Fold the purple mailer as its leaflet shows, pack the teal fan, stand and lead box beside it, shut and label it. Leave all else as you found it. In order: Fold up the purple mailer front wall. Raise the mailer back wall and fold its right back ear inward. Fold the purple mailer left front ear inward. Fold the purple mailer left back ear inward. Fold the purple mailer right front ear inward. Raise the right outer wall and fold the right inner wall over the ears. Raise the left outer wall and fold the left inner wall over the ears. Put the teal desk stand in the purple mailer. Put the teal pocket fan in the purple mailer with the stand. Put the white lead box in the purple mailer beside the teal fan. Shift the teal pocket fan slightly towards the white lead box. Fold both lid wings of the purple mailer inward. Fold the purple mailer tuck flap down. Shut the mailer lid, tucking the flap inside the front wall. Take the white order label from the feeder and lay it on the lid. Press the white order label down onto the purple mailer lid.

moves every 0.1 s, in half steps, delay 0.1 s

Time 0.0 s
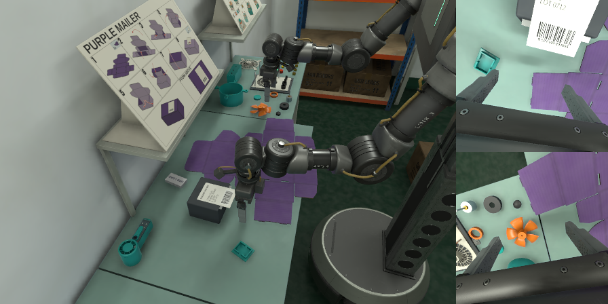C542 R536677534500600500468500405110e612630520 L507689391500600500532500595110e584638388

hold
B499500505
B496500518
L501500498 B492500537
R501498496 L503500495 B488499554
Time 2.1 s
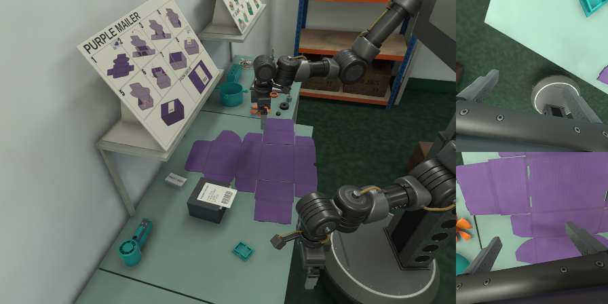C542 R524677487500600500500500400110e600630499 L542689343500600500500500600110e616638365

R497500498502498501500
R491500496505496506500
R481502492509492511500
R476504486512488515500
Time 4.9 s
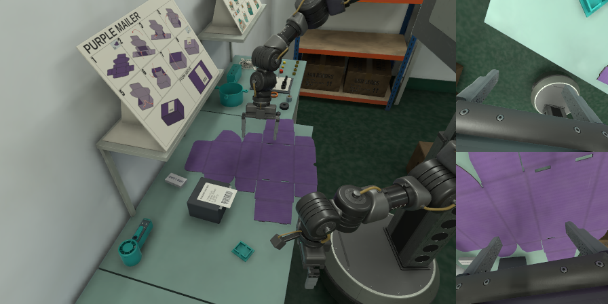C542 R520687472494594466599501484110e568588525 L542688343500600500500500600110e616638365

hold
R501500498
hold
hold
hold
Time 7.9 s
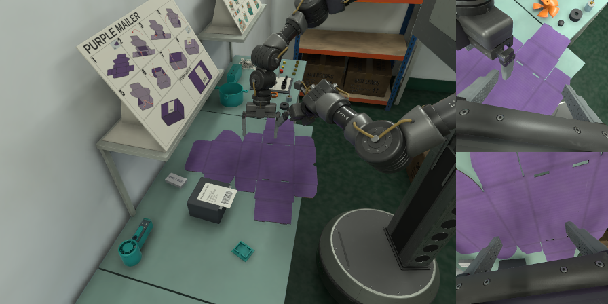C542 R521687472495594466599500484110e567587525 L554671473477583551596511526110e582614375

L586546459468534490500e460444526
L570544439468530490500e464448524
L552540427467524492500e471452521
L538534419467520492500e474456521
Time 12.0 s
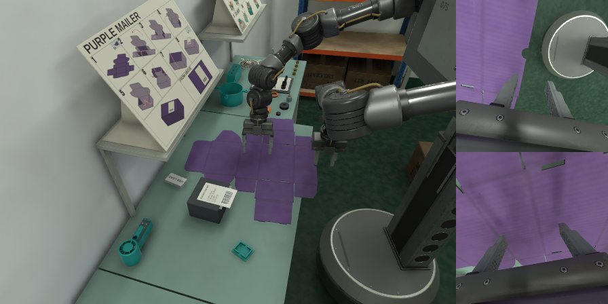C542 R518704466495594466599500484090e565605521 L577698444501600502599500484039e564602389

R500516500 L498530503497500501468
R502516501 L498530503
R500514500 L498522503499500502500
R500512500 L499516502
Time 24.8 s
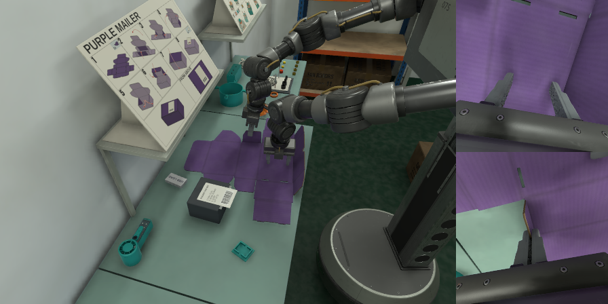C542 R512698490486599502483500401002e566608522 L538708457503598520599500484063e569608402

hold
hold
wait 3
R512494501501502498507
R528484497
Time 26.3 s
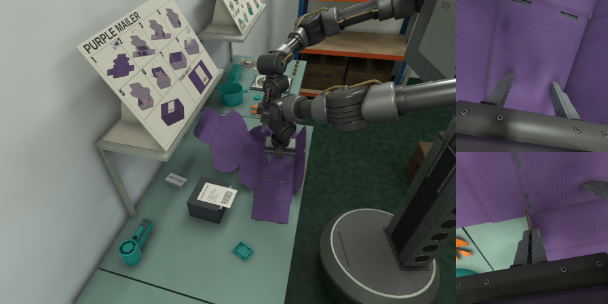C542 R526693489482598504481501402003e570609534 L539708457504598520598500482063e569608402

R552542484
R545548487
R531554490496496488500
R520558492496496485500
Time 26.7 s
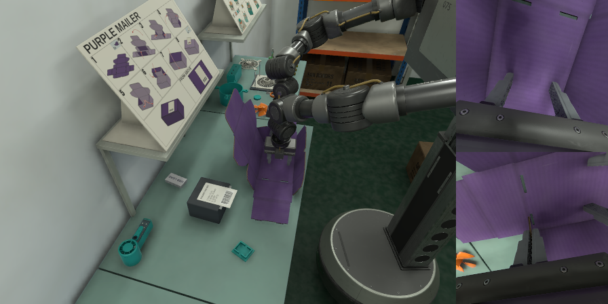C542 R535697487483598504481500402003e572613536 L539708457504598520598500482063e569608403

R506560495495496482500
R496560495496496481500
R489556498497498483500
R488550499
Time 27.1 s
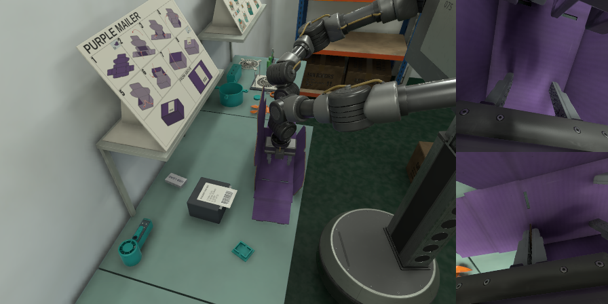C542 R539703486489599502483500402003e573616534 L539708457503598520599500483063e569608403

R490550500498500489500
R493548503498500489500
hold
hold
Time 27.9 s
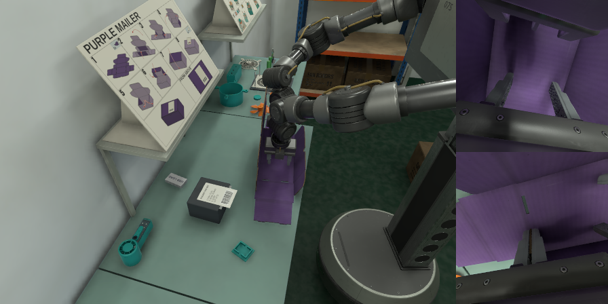C542 R538706485494600501483500401003e573617531 L539707456503598520599500484063e569608402

L477486402514500497500
R499530502 L475498377518500495500
L477502373518500495521
L477504373515500496500
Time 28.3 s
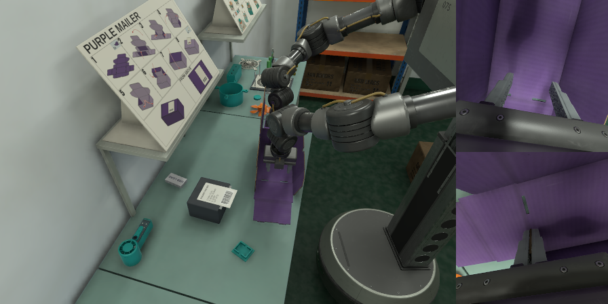C542 R537706485494600501484500401003e573617531 L536703440504596528599501484063e563604378

L481504376511500498534e513490385
L495506393508500498500
L511506416504500498513
L540506455502500497500
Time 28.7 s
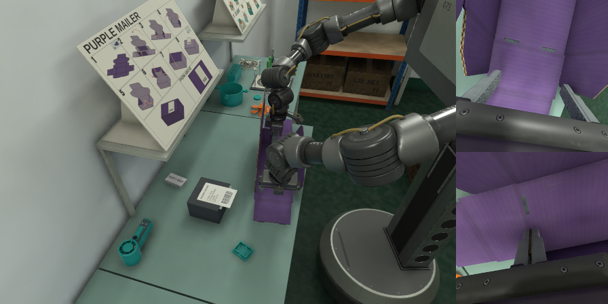C542 R537706485494600501484500401003e573617531 L533703418505594535599501484103e566603354

L557504488
L545506504
hold
hold
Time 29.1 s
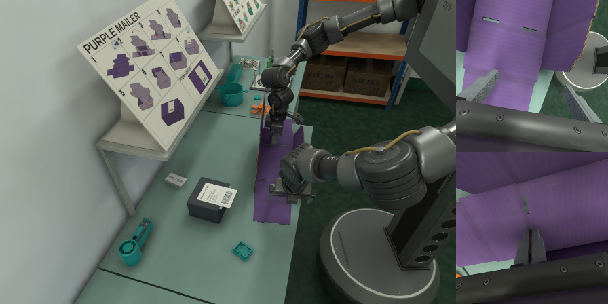C542 R537706485494600501484500401003e573617531 L543703409506593537599500484110e569604343

hold
hold
hold
L492506504
hold
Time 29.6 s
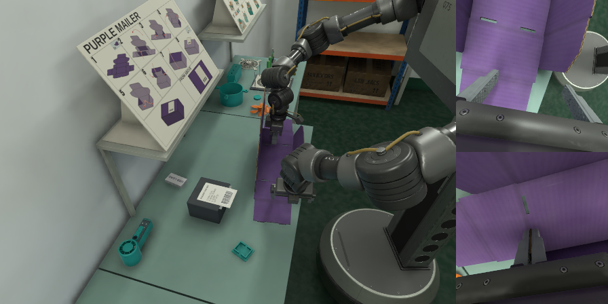C542 R537706485494600501484500401003e573617531 L544703409506593537599500484110e569604343

hold
hold
L495506528500486500500
L492506550500470500500
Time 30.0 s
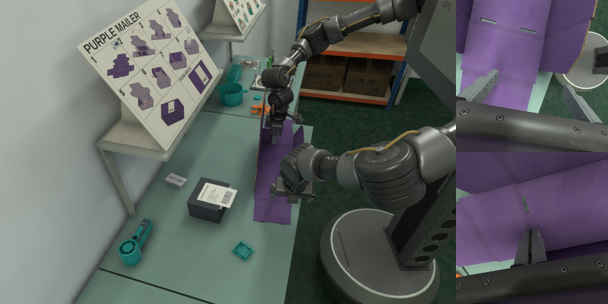C542 R537706485494600501484500401003e573617531 L543704410506593537599500484110e569604344

L477508548503456499500e504522512
L454506525506448499500e507518500
L436504505509456501500e507516497
L427504501511468502500e505512503
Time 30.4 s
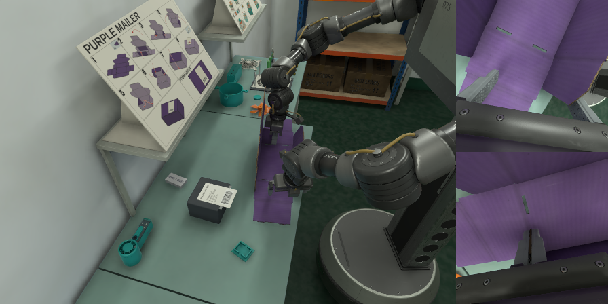C542 R537706485494600501484500401003e573617531 L540704417495592538599500511110e570608346

L422506500511480502500
L426504505511492502500
L445504521512514503500
L470504537512538503494
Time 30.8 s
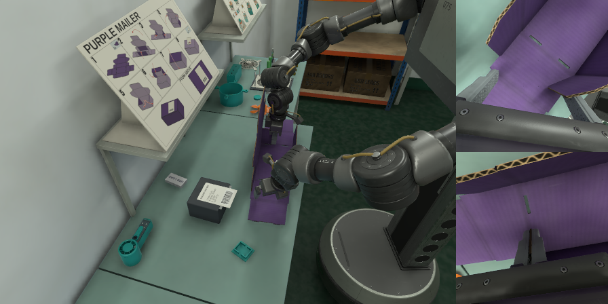C542 R536706485494600501483500402003e573617531 L526704417488589544596500526110e570610348

L496504538509548508500
L517504528504546512470
L537502520500532514500
L545498516494518515473
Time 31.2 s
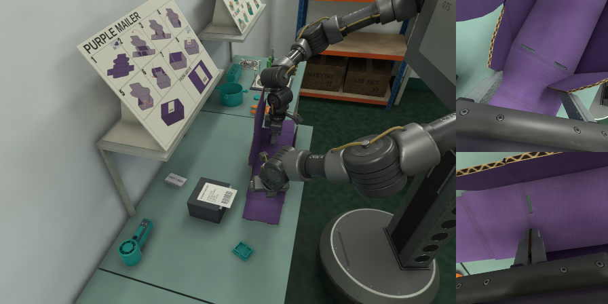C542 R536706486494600501482500402003e573617531 L524704421496586550600503504097e568609355

L539498507483508515500
L529500503472504513493
L513502509460502509500e471470560
L501502520448502506500
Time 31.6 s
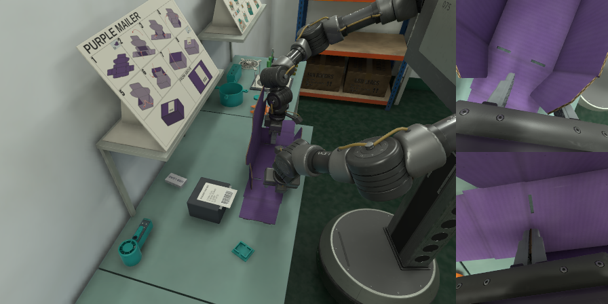C542 R536706486494600501482500402003e573617531 L533704423491591542599513491059e568607352

L493500532446502505500
L493500539452500503500
L497500547470500499500
L499502555483500496514
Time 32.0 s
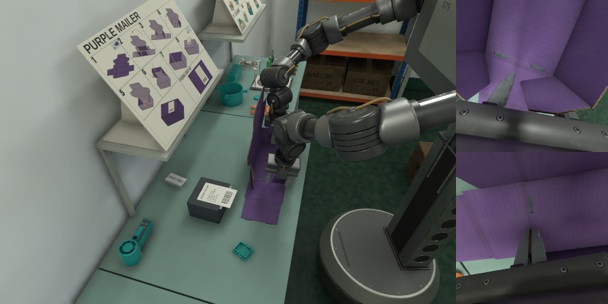C542 R536706486494600501483500402003e573617531 L533703428488599510598514485059e562601375

L499502565495498494500
L503504560495496494538
L505504547499496494500
L506506533501498496500
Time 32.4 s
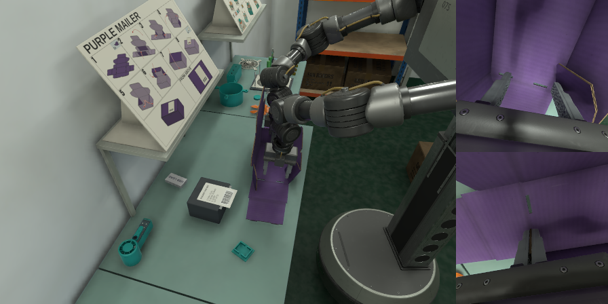C542 R536706486494600501484500401003e573617531 L533703437490600502598510483070e564602392

L504506519
hold
hold
hold
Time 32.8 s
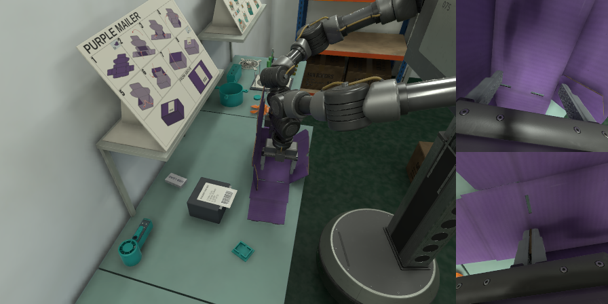C542 R536706486494600501484500401003e573617531 L535703442493600501598507484096e565602397

hold
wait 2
L489504495500500500494
L483502486
L478500468
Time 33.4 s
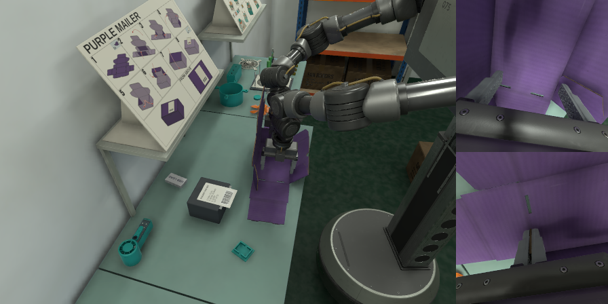C542 R536706486494600501484500401003e573617531 L535703443493600501598507484096e565602397

L479500452501500498494
L479502428
L480502412502502501494e484484417
L485494419505520513500
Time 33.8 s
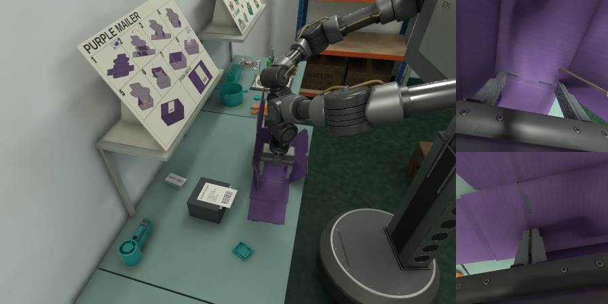C542 R536706486494600501484500401003e573617531 L531702434493600501598507484084e563601389

L491484443512540525500
L499474466520558535500
L503468478524566540500
L507466486523568545500
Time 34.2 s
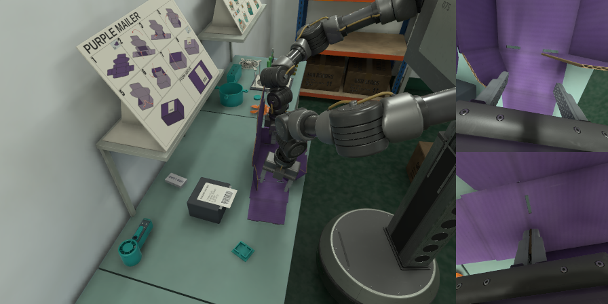C542 R536706486494600501484500401003e573617531 L530699421479597512590524462078e561596365

L507466490521566548500
L512468501516558554500
L512468511511546563500e547542413
L514472519506532567500
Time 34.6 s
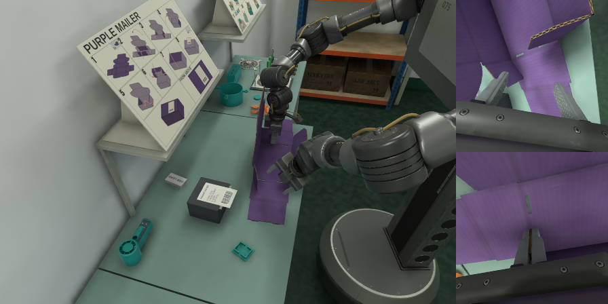C542 R536706486494600501484500401003e573617531 L532691419460583539552555435078e567594342

L513474523502522569500
L514478529494514569494
L513484531484510569500
L510492531469502566500e524608575
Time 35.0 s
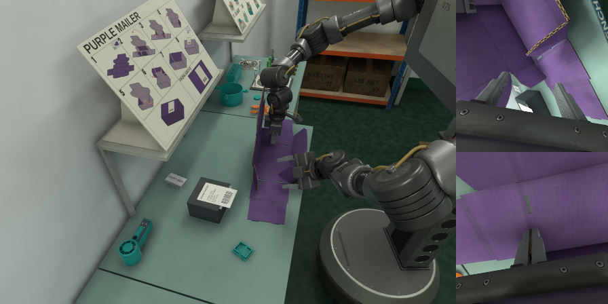C542 R536706486494600501484500401003e573617531 L536685423434558549509570429077e575608334

L506502533455494563494e523614612
L505512535445488557500e537622631
L502522536439488548494e568630614
L498528528437488539500e596626582
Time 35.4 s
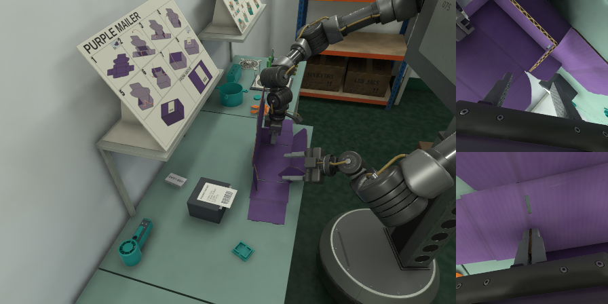C542 R536706486494600501484500401003e573617531 L539684428414537535485546412066e580629352

L494534515439492529494e593600558
L484532509450496517500e565562539
L466520511471500507496e530526520
L449512511488500497500e503502502
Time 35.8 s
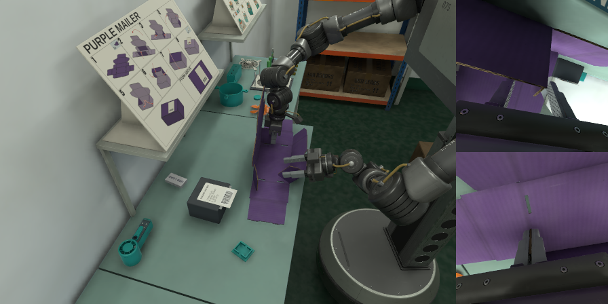C542 R536706486494600501484500401003e573617531 L539688431406529518484508402054e596648364

L442508511496500485496
L443514509496500473500
L458524508495500461494
L481538504492500451500
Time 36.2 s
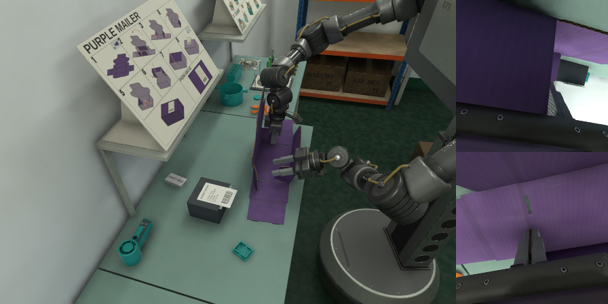C542 R536706486494600501483500401003e573617531 L528690434408537515484500401046e594646363

L496542502491500446494
L504538501492502448500
L506526499495502468494
L501512498
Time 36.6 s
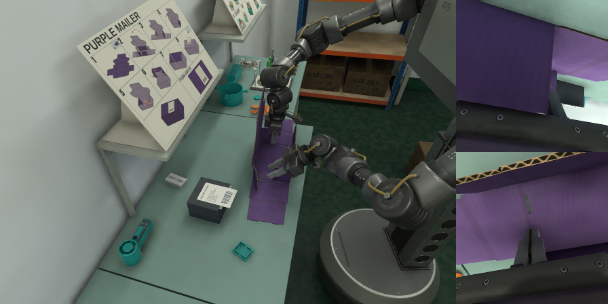C542 R536706486494600501483500401003e573617531 L527697434426566511485500401034e596647358

L496504499499500497494
hold
L494504501501500498494
hold
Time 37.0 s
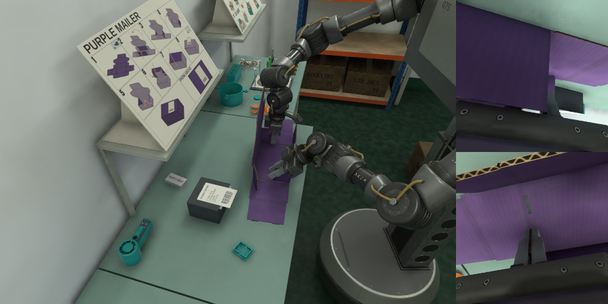C542 R536706486494600501483500401003e573617531 L528698434430570511484500401022e598648358

L496504502500500500494
hold
L494504501498500499497
hold
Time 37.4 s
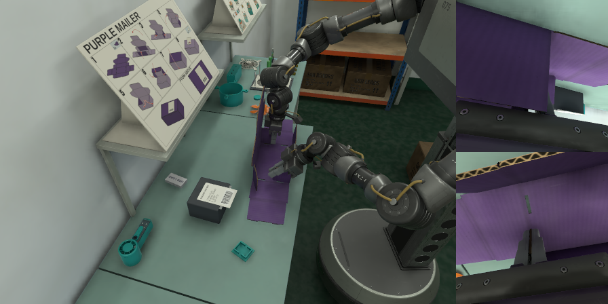C542 R536706486494600501483500401003e573617531 L528698434430570511484500401010e598648358

L494504501500500500497
hold
hold
hold
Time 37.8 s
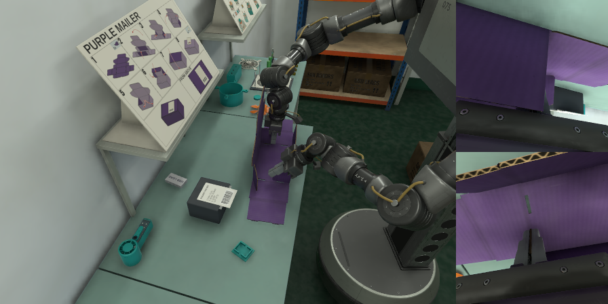C542 R536706486494600501483500401003e573617531 L527698433430571512484500401002e598648358

hold
L498502503498500499527
L501496503501498503533
L512472501514498512500
L522448496530498520529e497482447
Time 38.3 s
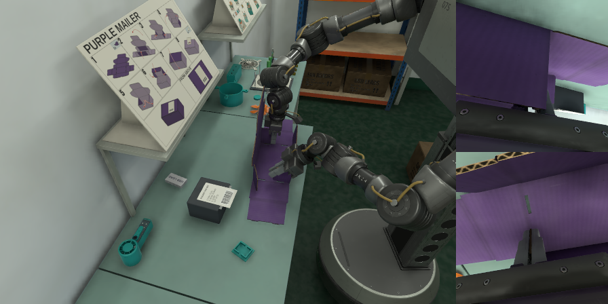C542 R536706486494600501483500401003e573617531 L528697434429569512484501401018e598648357

L528436490540498523500e508486438
L526440486547498520500e522494440
L512460482560496507500e534494429
L499484477577496494500e544492421
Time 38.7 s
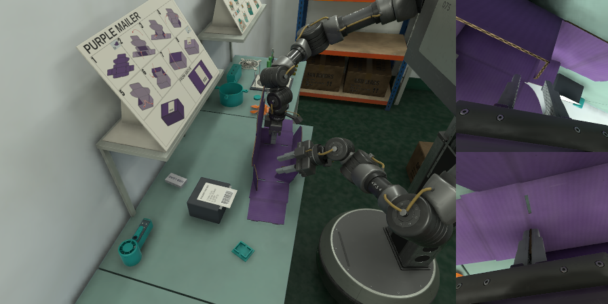C542 R536706486494600501483500401003e573617531 L534686432421555527483522404040e599646347

L489496473585496485500e544490424
L489502471587498479503
L487504469575498471500
L485512465560500458510
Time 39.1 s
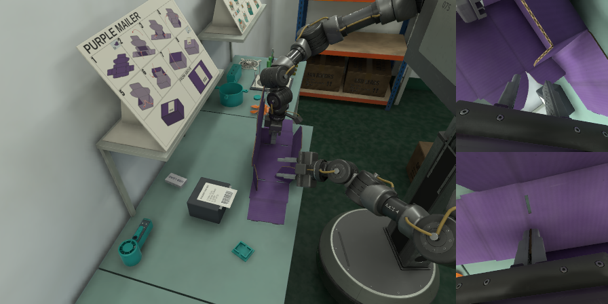C542 R536706486494600501483500401003e573617531 L533683426424537553492575435040e608644332

L480522462537502438500
L476532457518506423509
L474536456507506415500
L476538460502500412516
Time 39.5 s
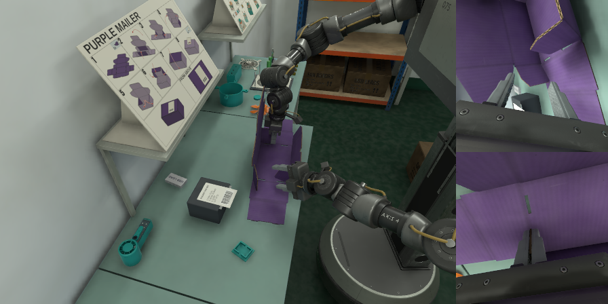C542 R536706486494600501483500401003e573617531 L531686420440548564520586454059e604635324

L477540470497488411500
L477544484492476415519
L477546494490468418500
L477546499488466422519
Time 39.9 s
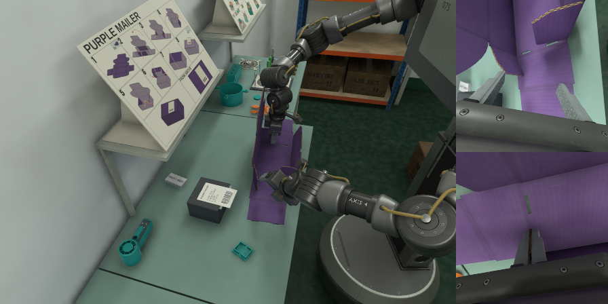C542 R536706486494600501483500401003e573617531 L527695413476576560573555459092e589625330

L480540501489468430500
L485534504490474440500e430458614
L487528508490478450500e436454623
L483518525492484466500e453464623
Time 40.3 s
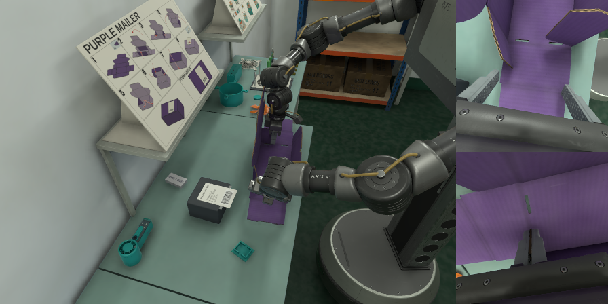C542 R536706486494600501483500401003e573617531 L524702413500585553595517474108e574620350

L489514545496490481500e478484604
L505510547491494496500e499506533
L519508532481496506492
R507530497 L526504515471496514500
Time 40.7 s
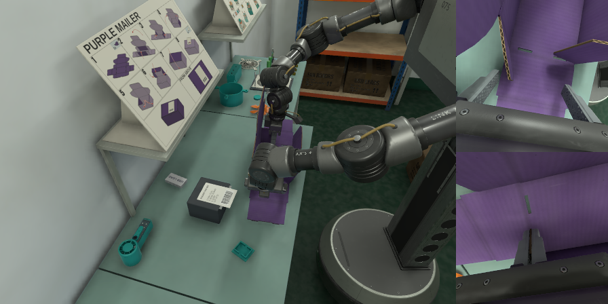C542 R536706486494600501483500401003e573617531 L523704421509586550598500481108e568615369

L525502510464496517467
L516500516459496518500
L506500526458498520469
L499498533459500518500
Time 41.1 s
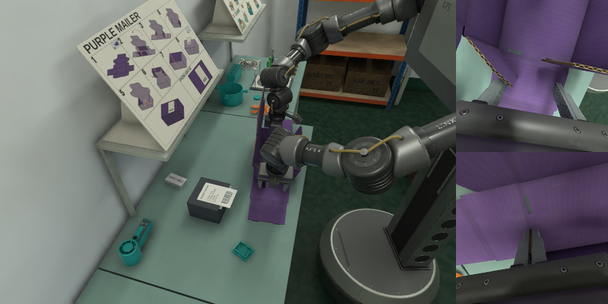C542 R536706486494600501484500401003e573617531 L529704424496597525598508484068e570618363

L500500536464500514500
L497498547477500506500
L498498557487500498515
L501500566495502494500
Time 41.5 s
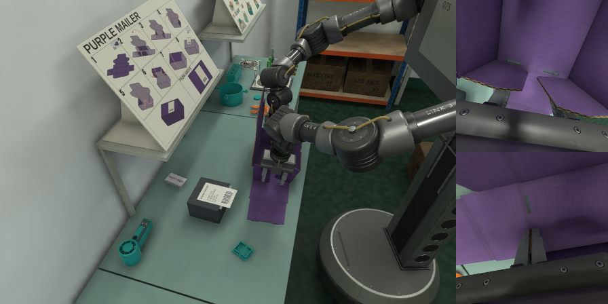C542 R536706486494600501483500401003e573617531 L529703430488599504598513482057e568616378

L506502567498502492540
L507504553497502493500
L506504538499502494500
L501504523
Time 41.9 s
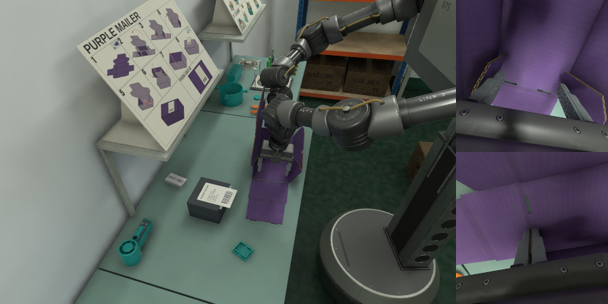C542 R536706486494600501482500402003e573617531 L531703441492600501598508482096e569614393

hold
hold
hold
hold
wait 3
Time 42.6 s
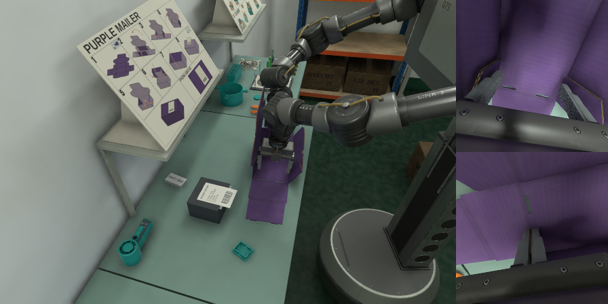C542 R536706486494600501483500402003e573617531 L532703443493600501598508481097e570613397

L496504499
hold
L497504498
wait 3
L490502493498502499494
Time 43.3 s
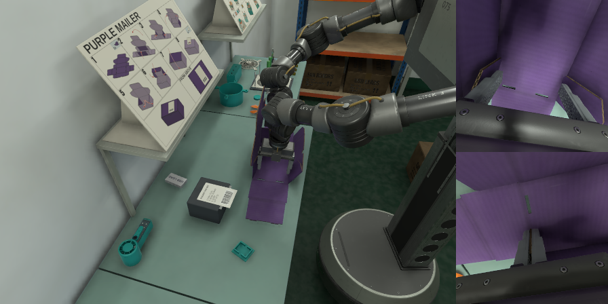C542 R536706486494600501483500402003e573617531 L532703443493600501598508481097e569613396

L483500486
L479500471501502498500
L477500455501502498494
L476502428
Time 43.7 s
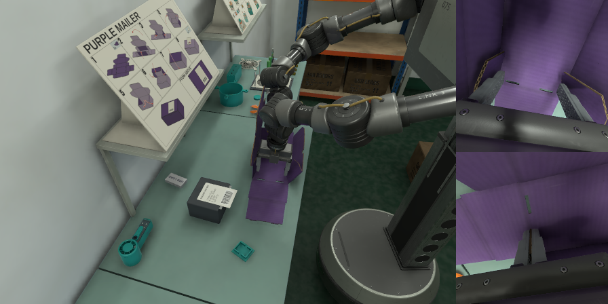C542 R536706486494600501483500402003e573617531 L529702439493600501598507480085e569613395

L475500413501504503494
L480494419508520513500
L489486444516540523500
L498476464521558533500
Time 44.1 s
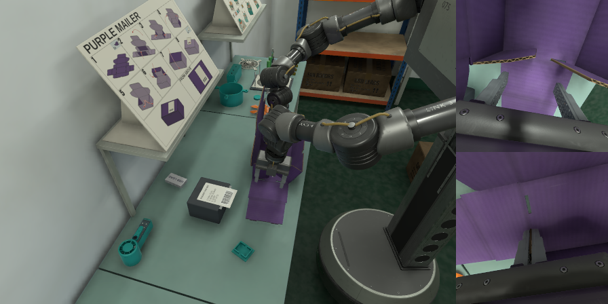C542 R536706486494600501483500402003e573617531 L526701424488599505595514471079e567613377

L502470479524566540500e530496346
L507464486526568544500
L510466490525566546500
L510468500519558554500
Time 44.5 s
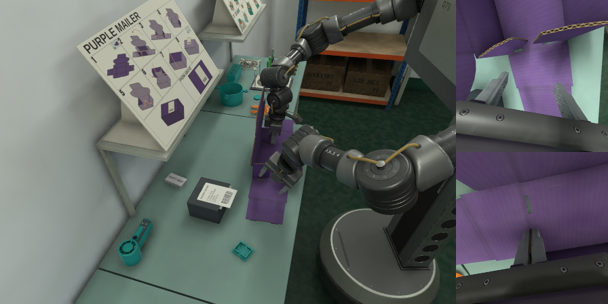C542 R536706486494600501483500402003e573617531 L527694419468590530566544439079e572613347

L512468511513548562500
L517470521508534571500
L517470528504524575500
L517476531496516577494
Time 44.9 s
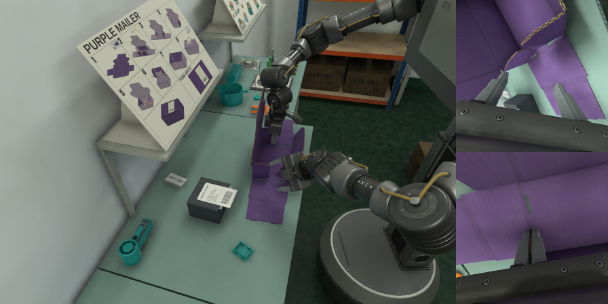C542 R536706486494600501483500402003e573617531 L531687421446568549520568429079e584617329

L515482532484508576500e547582527
L511494534466498571500
L505506535451488566494
L504518534440486556500
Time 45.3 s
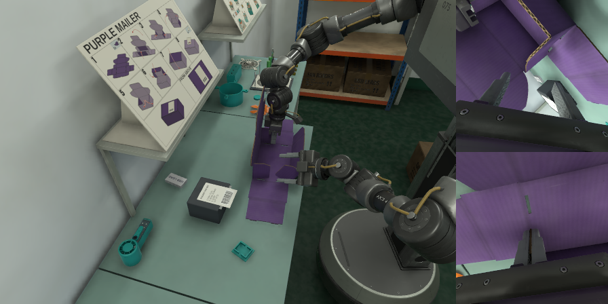C542 R536706486494600501483500402003e573617531 L535683427421541545484557419067e593632332

L503526528437486547494
L497530519439492536500
L493536514443496527494
L473526511459498514500
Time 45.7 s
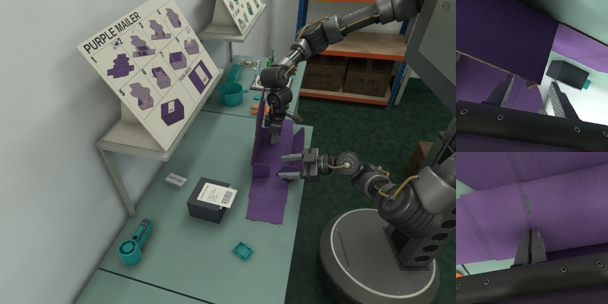C542 R536706486494600501483500402003e573617531 L535687431407529524479513403055e598647354

L458514512480498501494
L442506514493498488500
L441510513497500479494e462468496
L452524511494500467500e464468482
